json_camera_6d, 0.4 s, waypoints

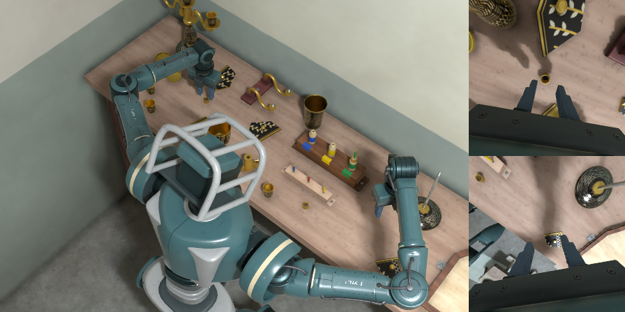R 429 153 1698, 2 58 81, 97 -20 11, 49. L -100 -221 2158, 1 58 82, 86 40 -30, 35. Base. Camera 2559, -2 -58 -81
{"right": {"position": [0.429, 0.153, 1.698], "rotation": [-0.225, -0.790, 0.571, 0.974, -0.196, 0.113], "gripper": 0.049}, "left": {"position": [-0.100, -0.221, 2.158], "rotation": [0.504, -0.710, 0.492, 0.863, 0.405, -0.301], "gripper": 0.035}, "base": [0.000, 0.000, 0.000]}

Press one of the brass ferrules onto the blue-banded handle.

{"right": {"position": [0.429, 0.152, 1.698], "rotation": [-0.225, -0.790, 0.571, 0.974, -0.196, 0.113], "gripper": 0.049}, "left": {"position": [-0.101, -0.209, 2.186], "rotation": [0.505, -0.705, 0.498, 0.863, 0.406, -0.299], "gripper": 0.035}, "base": [0.000, 0.000, 0.000]}
